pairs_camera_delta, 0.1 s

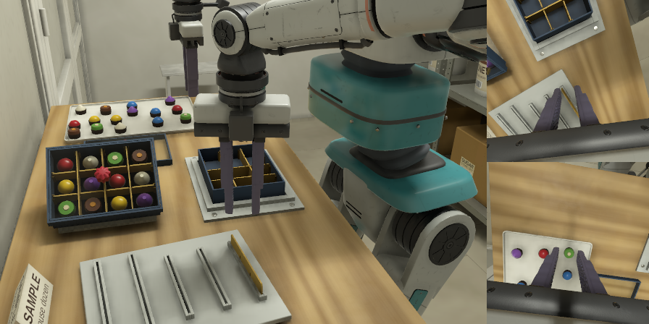R -125 -179 1228, 0 89 45, 24 43 -87, 37. L -1 62 757, 0 90 45, 100 1 -3, 28. Base. Camera 475, 0 -90 -45

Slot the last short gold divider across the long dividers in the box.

R: position x=+0 y=+0 z=+0 | L: position x=+2 y=+13 z=-22 rotation rx=+0.0 ry=-8.1 rz=-4.1 | base forward=+0 left=+0 turn_left=+0.0
